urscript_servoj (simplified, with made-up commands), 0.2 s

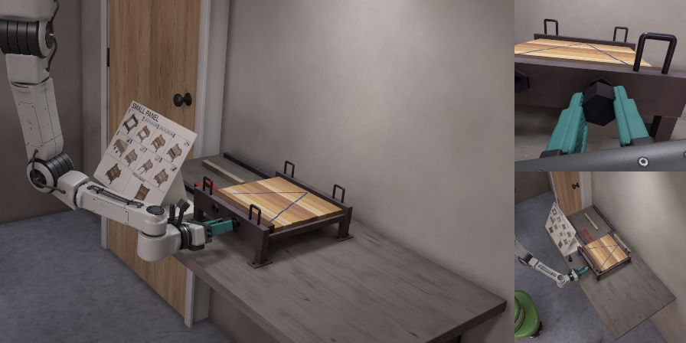R joints -52 10 115 90 83 -63 69, 762 -264 85, 100 0 0, 0 -96 28, 31. Torso joints 599. Base. Camera -196 -1518 842, 61 71 -35, 78 -62 8
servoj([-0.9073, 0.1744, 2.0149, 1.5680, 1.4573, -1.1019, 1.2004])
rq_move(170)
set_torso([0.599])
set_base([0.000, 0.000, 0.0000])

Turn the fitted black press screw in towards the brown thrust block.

servoj([-0.9081, 0.1735, 2.0135, 1.5675, 1.4525, -1.0991, 1.1980])
rq_move(142)
